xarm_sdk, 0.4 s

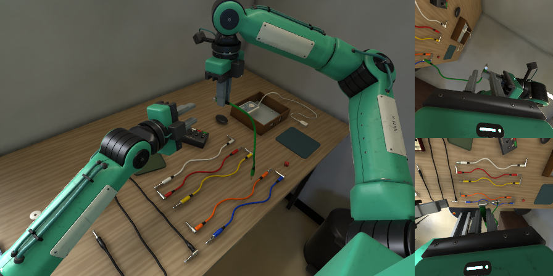R 536 -342 358, -14 0 -99, 12 -99 -1, 12. L 561 -242 346, 11 -99 -13, 33 -8 94, 28. Camera 224 149 735, 43 -61 -67, -75 -65 12
right.set_servo_cartesian([536.5, -342.0, 358.5, -179.2, 8.1, 6.9])
right.set_gripper_position(90)
left.set_servo_cartesian([560.8, -242.5, 346.0, 97.7, 18.5, 9.0])
left.set_gripper_position(218)

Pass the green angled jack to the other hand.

right.set_servo_cartesian([536.6, -342.1, 358.3, -179.2, 8.2, 6.9])
right.set_gripper_position(0)
left.set_servo_cartesian([553.2, -285.3, 350.6, 91.3, 7.6, 7.0])
